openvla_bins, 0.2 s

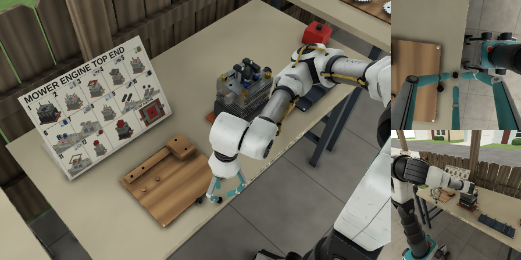R 76 184 1091, 0 62 79, 35 74 -58, 30, tips 0 -21 200, 19 11 199, -19 11 199. Base. Camera 1024, 0 -62 -79

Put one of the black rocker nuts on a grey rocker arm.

127 136 138 128 106 97 44 128 128 128 128 128 128 128 128 128 128 128 128
